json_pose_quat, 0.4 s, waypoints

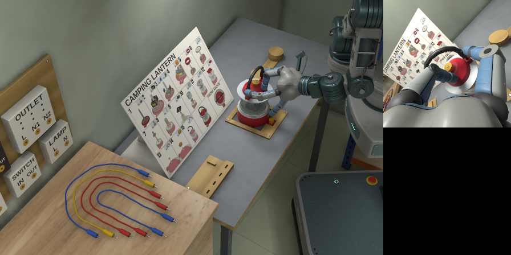R 468 -40 165, 77 -53 -36, -29 21 -93, 86, tips 0 20 135, 60 0 158, 0 125 137, -60 0 158. Base. Camera 673 1286 1370, 1 -68 -73, -100 2 -3
{"arm": {"position": [0.468, -0.040, 0.165], "rotation": [0.266, -0.378, 0.732, -0.501], "gripper": 0.086, "thumb": [0.000, 0.020, 0.135], "index": [0.060, 0.000, 0.158], "middle": [0.000, 0.125, 0.137], "ring": [-0.060, 0.000, 0.158]}, "base": [0.000, 0.000, 0.000]}

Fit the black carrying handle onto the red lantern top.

{"arm": {"position": [0.468, -0.040, 0.161], "rotation": [0.262, -0.376, 0.735, -0.500], "gripper": 0.085, "thumb": [0.000, 0.020, 0.136], "index": [0.045, 0.000, 0.157], "middle": [0.000, 0.125, 0.136], "ring": [-0.045, 0.000, 0.157]}, "base": [0.000, 0.000, 0.001]}
